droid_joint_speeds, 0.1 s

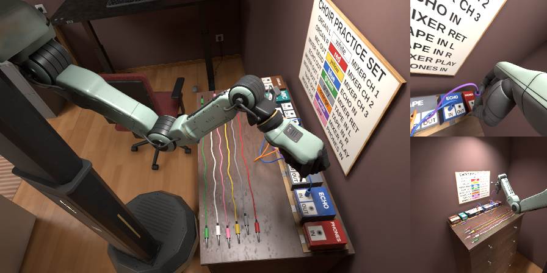R joints 86 48 87 -17 -87 17, 81 -763 217, -7 -21 -98, -33 -92 22, 0, tips 22 42 129, 24 69 131, 8 53 76, -13 51 68. Torso joints 682. Base. Camera -319 -712 797, 57 32 -76, 36 -92 -12

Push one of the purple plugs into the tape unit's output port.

[0.01, -0.05, 0.00, 0.34, 0.06, 0.61, 1.00, 0.000, 0.000, 0.000, 0.000, 0.000, 0.000, 0.000, 0.000, 0.000, 0.000, 0.000, 0.000, 0.000, 0.000, 0.000, 0.00]
